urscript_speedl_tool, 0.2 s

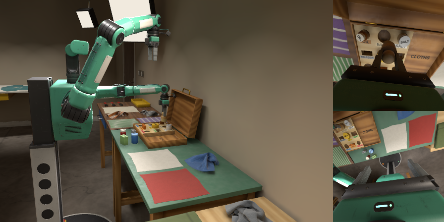R -81 43 1478, 0 100 0, 29 0 -96, 110. L -5 494 1933, -1 100 -1, 29 -1 -96, 35. Base. Camera 648, 1 24 97, 100 -3 0

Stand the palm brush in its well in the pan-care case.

speedl(in_tool([0.000, 0.000, 0.000, 0.00, 0.00, 0.00]), a=5) # right
rq_move(0) # right
speedl(in_tool([0.080, -0.085, 0.096, 0.00, 0.00, 0.00]), a=5) # left
rq_move(185) # left
set_base([0.000, 0.000, 0.00])
